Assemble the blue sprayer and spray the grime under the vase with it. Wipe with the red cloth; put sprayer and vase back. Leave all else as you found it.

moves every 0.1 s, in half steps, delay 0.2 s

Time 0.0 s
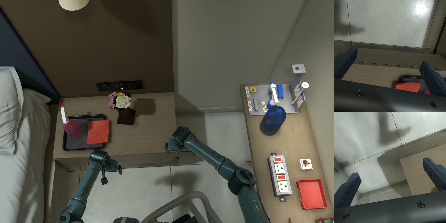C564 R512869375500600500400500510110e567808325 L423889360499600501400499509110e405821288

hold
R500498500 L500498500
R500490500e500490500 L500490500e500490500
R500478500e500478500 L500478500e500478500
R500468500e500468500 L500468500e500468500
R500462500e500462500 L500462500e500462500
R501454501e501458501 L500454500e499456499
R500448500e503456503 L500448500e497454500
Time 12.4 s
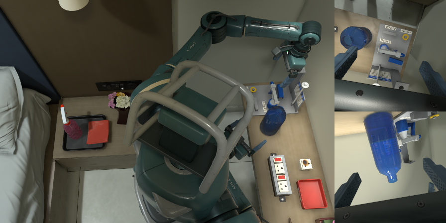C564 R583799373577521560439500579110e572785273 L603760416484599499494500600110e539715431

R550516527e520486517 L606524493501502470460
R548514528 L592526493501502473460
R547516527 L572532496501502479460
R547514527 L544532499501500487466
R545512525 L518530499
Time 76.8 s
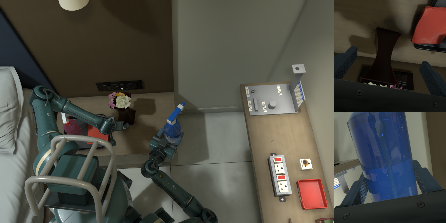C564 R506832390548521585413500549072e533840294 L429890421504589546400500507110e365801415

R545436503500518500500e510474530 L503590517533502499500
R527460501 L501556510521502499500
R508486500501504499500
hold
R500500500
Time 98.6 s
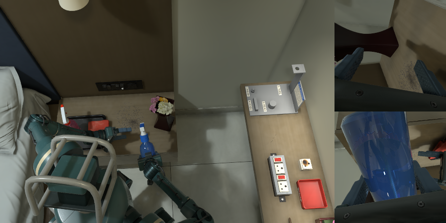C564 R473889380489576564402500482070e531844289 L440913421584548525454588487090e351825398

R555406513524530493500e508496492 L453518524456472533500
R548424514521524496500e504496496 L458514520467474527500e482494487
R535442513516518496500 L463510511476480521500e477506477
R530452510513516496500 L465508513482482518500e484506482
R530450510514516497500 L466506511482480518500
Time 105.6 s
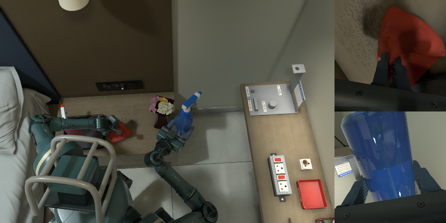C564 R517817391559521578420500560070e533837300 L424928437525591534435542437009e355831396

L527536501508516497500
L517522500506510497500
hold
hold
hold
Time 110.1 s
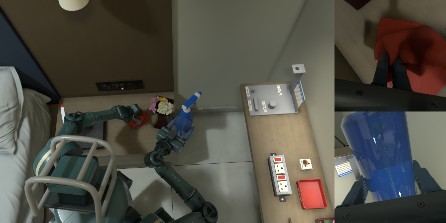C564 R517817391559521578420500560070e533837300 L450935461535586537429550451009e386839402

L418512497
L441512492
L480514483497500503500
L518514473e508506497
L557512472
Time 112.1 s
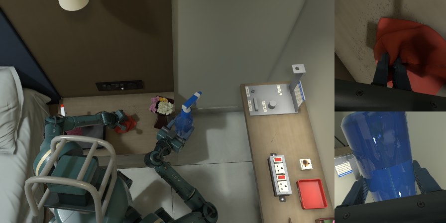C564 R517817391559521578420500560070e533837300 L433935450535586537429550451009e368838398

L588512483
L576510489
L545512491
L513512493
L472510492
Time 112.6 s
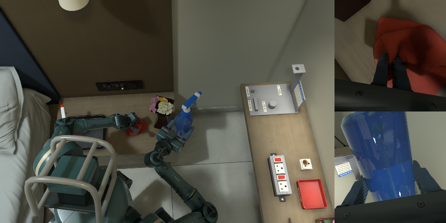C564 R517817391559521578420500560070e533837300 L451935446534586537428549451009e380843397

L439512487
L409512483
L404512477
L418512472
L439512470e456488490
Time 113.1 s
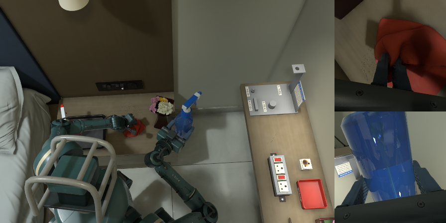C564 R517817391559521578420500560070e533837300 L444935444536586537429550451009e372842396

L465512479
hold
hold
hold
L473478493493486507500
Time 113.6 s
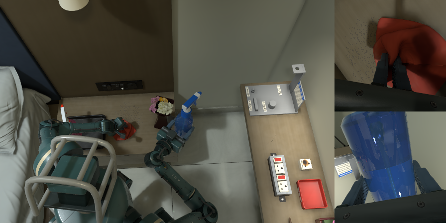C564 R517817391559521578420500560070e533837300 L433935439536586537429551451009e362839393

L455446492484474510500
L448432496483466508500
L441440494480460508500
L432462492477458511500
L428480490477456511500e477462511
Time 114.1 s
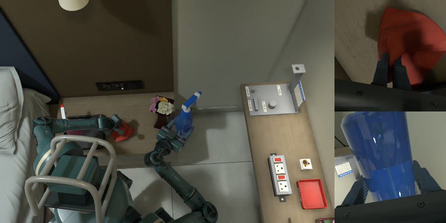C564 R517817391559521578420500560070e533837300 L425926438525590534435542437009e355832395

L426490489477456511500
L426490492477456511500
L428490490477456511500
L426494489477456511500
L432512489479460510500
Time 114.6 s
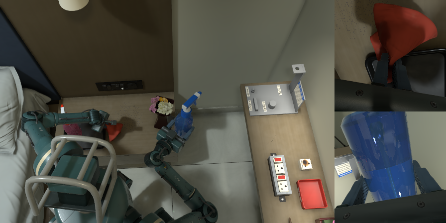C564 R517817391559521578420500560070e533837300 L404919435503598519467519408009e347821397

L441532492482464510500
L458548492487474507500
L473552496492484503500
L482556496494488503500
L486552497496490501500
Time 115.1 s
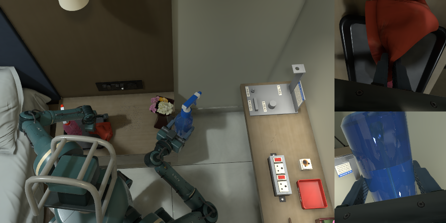C564 R517817391559521578420500560070e533837300 L390925433493600504495503400009e347822396

L492532497
hold
hold
hold
L497502500499500501540
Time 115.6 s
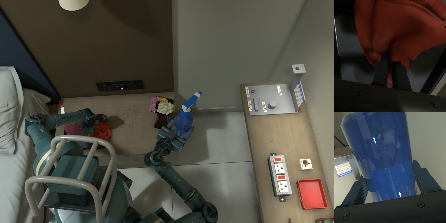C564 R517817391559521578420500560070e533837300 L386934432492600500501500400009e351829394

L497500500499498501540
L500500500500498500540
L500498500501500501540
L500498500501500501540
L500490500500500500540
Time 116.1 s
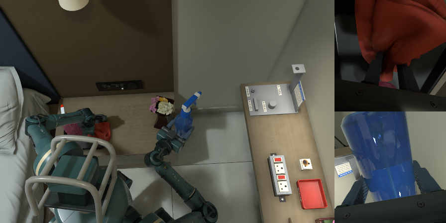C564 R517817391559521578420500560070e533837300 L386935432492600499502500400031e351829394

L500460500500500500540
L501426501500502500540
L508410500500514500533
L517414494501530501500
L530434490503550500500
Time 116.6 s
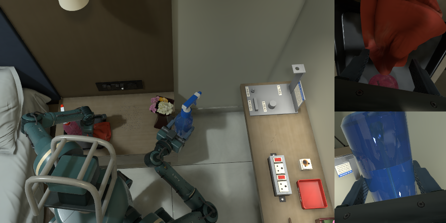C564 R517817391559521578420500560070e533837300 L386926432491600500502500400076e347823396

L542458489504566501500
L547472487503576503500
L549474487503578503500e510496510
L548476486504576501500
L551476486504576501500
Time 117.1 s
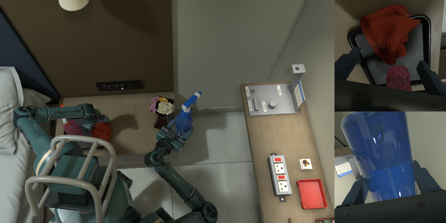C564 R517817391559521578420500560070e533837300 L395910430491599507453503412100e344813398

L549476484504576501500
L549474484504576501500
L549474484506576503500
L551474486506576503500
L551474486504576501500
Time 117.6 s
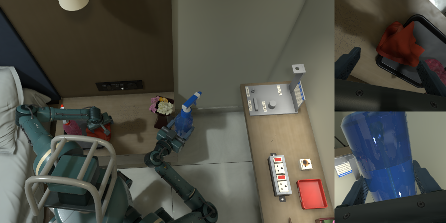C564 R517817391559521578420500560070e533837300 L410902425499599516404503471100e347813400

L551476483504576501500
L551476483504576501500
L547476484503572503500
L528486489501546501500
L510496496
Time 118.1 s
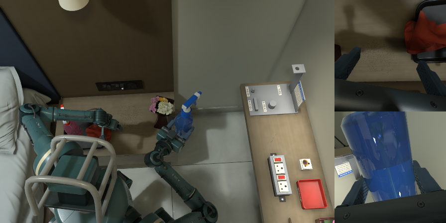C564 R517817391559521578420500560070e533837300 L423896422508598519406501535100e349814402

hold
hold
L542512497511492494510
L585524494524486490500
L602530491530484487500e574590491
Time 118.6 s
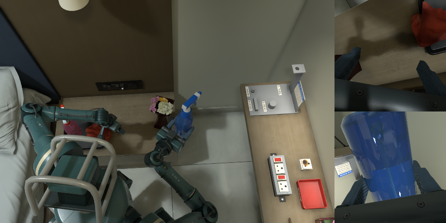C564 R517817391559521578420500560070e533837300 L427894420511598517415500553100e350815403

L600528493531484486500e579584486
L600528493528484486500
L600528493527484487500
L599530491525486489500
L599530489524488487500
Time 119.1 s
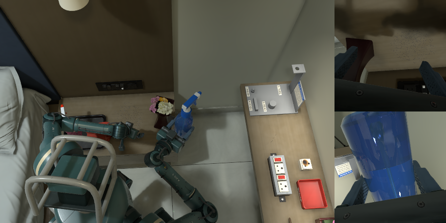C564 R517817391559521578420500560070e533837300 L452902419517589543409498541110e369837400

L596530489523488489500
L589530490520490492500e593534463
L557518491511494494500e559516477
L520506497
hold
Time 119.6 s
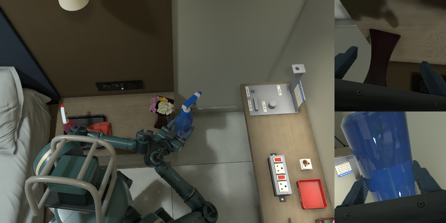C564 R517817391559521578420500560070e533837300 L478910417518576563404499529110e395851390

hold
hold
L500500500
L506502517507500499480
L516504547520500494500
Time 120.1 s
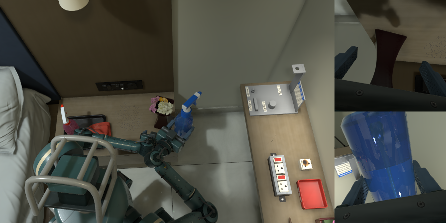C564 R517817391559521578420500560070e533837300 L480911417519574564404500528110e398852389

L523506568527500490500
L523506574530500490500
L524504572530500490500
L523502571530500490500e538494499
L520504565530500490500e544492496
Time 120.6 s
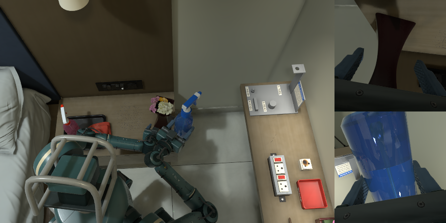C564 R517817391559521578420500560070e533837300 L484912429522561576404500528090e402852388

L520506559528500491500e548494491
L517506551520500494500e547494490
L514502545508500497500
L509500534
L504502516
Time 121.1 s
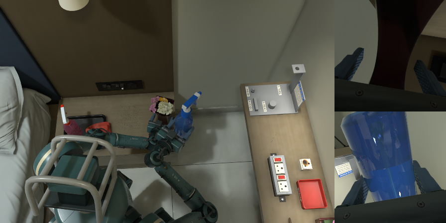C564 R517817391559521578420500560070e533837300 L490914448526538589404500528090e416850387

hold
hold
hold
L500500500500500500460
L500500500500500500460
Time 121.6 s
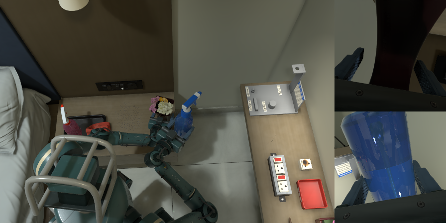C564 R517817391559521578420500560070e533837300 L491914451526538589404500528090e418849387

L500500500500500500460
L500500500500500500463
hold
hold
hold
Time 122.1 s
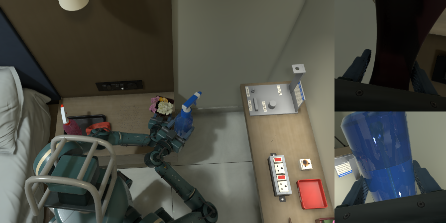C564 R517817391559521578420500560070e533837300 L491914451526538589404500528061e418849387

hold
hold
hold
L497480500
L489464503
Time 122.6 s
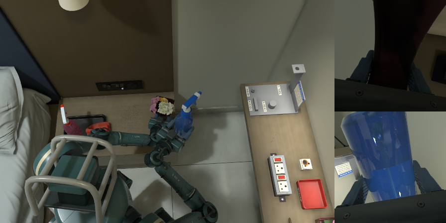C564 R517817391559521578420500560070e533837300 L491914451526538589404500528052e417849387

L460466511501496499500
L431480516501492499500
L415492517503492500500
L415492517503492500500
L415496517501492499500e435492517
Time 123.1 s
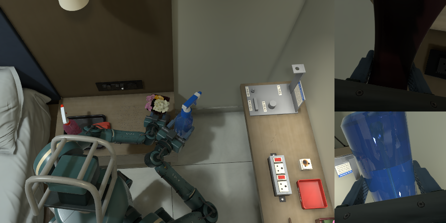C564 R517817391559521578420500560070e533837300 L482909452523539589403500525052e406849391

L415496517501492499500e439488516
L415498517501492501500e441488511
L415498517501490501500e442488510
L415496517500490500500e443486509
L417496516500492500500e443482506
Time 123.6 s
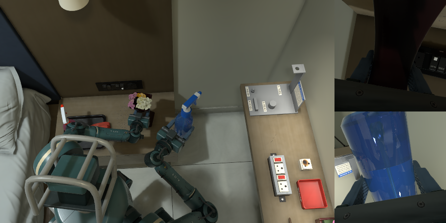C564 R517817391559521578420500560070e533837300 L459909456517538591402500518052e388847394

L417498516503492500500e448482504
L422502513503494500500
L448510507500496500500
L476516504
L496522501500498500500
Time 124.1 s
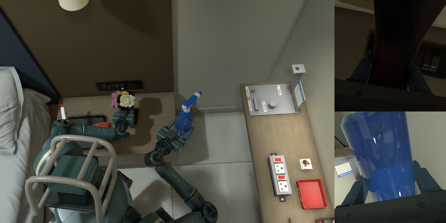C564 R517817391559521578420500560070e533837300 L435910460510538592401500511052e372842395

L500518500
L501508499
L499502499
L499502499500500500500
hold
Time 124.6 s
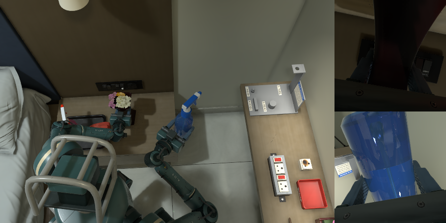C564 R517817391559521578420500560070e533837300 L434914461509538592400500509052e374844394

R507496499 L500504500500500500540
R544480499503506497500 L499504499500500500540
R585462497504510496500 L499504499500500500540
R603454496506512494500e540466472 L501500499500500500538
R605452494507514493500e538464473 L501500499
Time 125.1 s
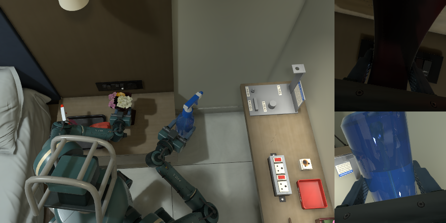C564 R521816391560520577421500562070e534836299 L433914461509538592400500509062e374844394

R605452494507514493500e533466476
R605454494506514494500e528470477
R602458494506514494500e524472479
R602462494504512493500 L500498494
R600470496504512493500 L497494469493500501500
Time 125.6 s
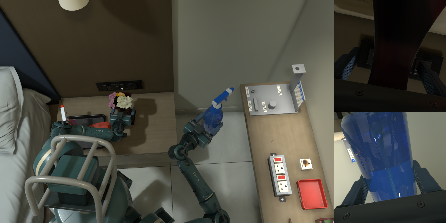C564 R549804390570512570429501571070e544827292 L434914460509538592400500509100e374845394

R600478496506512494500 L494490441483500503500
R598486496506510494500 L493490422475500503500
R598492496504510496500e511484486 L491490415470500504500e465478504
R593498497504510496500e511484492 L490492411466500503500e467476507
R593500497504508496500 L489494409462500504500
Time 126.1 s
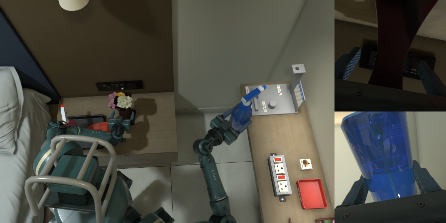C564 R577797389578505562438501578070e548822287 L433913449508548587400500510100e368842393

R592502499503508494500 L486488412459504507500
R589504499503510494500 L482476422456510507500
R571516500503508497500 L476466445456518510500
R549528499503504497500 L473460465458524511500
R524536499501502499500 L472454475459528510500
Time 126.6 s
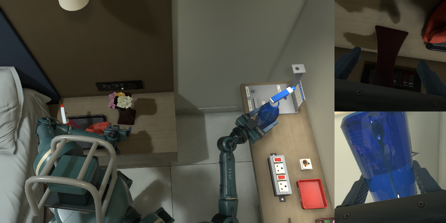C564 R603797389583499555445500583070e550819288 L430909426508576564401499513100e358834396

R506538500 L473454476460526509500
R499530501 L483472486475516506500
R499524501e499504496 L494490497490506501500
R499512501
hold
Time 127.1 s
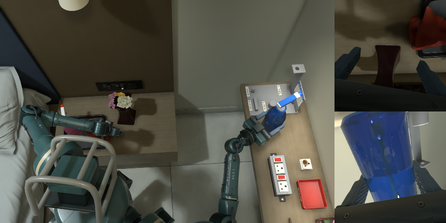C564 R610806389585498553447500585070e548822288 L423899418511594533406500534100e349816401

hold
hold
R499510501500500500540
R499508501
hold
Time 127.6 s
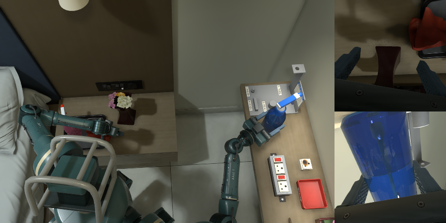C564 R610806389585498553447500585070e549822288 L423898418512594532406500535100e349815401

R499496499500500500500
hold
R500498500
R501498501
R497496497
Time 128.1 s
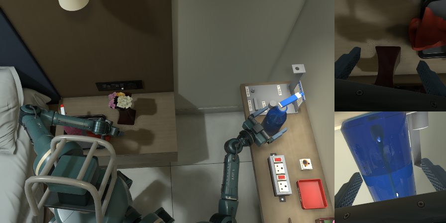C564 R609806389585498553447500585109e548822288 L423898418512594532406500534100e349815401

R477494486
R459492473
R449492469
R446490469
R443488469
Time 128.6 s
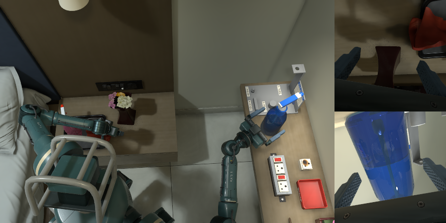C564 R605805386585498553447500585110e549823284 L423898418512594532406500534100e349815401

R439486468e503502472
R432482469
R426478469
R422476470
R429478472
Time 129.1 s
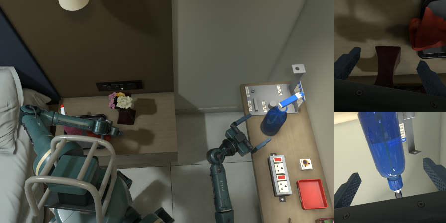C564 R589801377585498553447500585110e549825277 L423898418512594532406500534100e349815401

R456486482
Re501496501
R499500501
hold
hold
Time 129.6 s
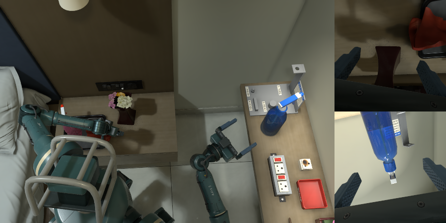C564 R574797371585498553447500585110e548826275 L423898418512594532406500534100e349815401

hold
hold
hold
hold
hold
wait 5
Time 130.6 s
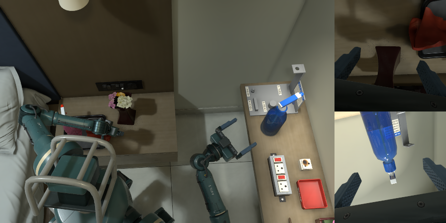C564 R574797371585498553447500585110e549826276 L423898418512594532406500534100e349815401

hold
hold
hold
hold
hold
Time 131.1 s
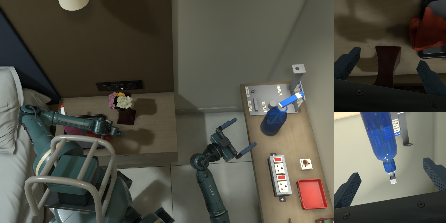C564 R574797371585498553447500585110e549826276 L423898418512594532406500534100e349815401

done
